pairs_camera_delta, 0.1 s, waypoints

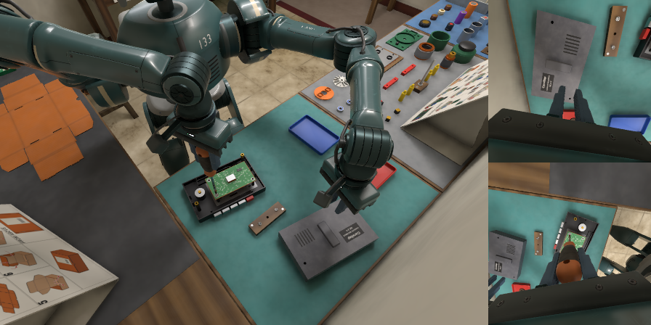R -78 -6 577, 3 57 82, -87 -39 31, 31. L 207 92 608, 5 56 83, -45 -72 52, 18. Base. Camera 676, -5 -56 -83

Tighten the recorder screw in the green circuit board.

R: position x=-1 y=+0 z=+0 rotation rx=-2.1 ry=-23.1 rz=-34.0 grip=-31 | L: position x=+0 y=-1 z=+0 rotation rx=-0.3 ry=+0.4 rz=-0.2 | base forward=+0 left=+0 turn_left=+0.0
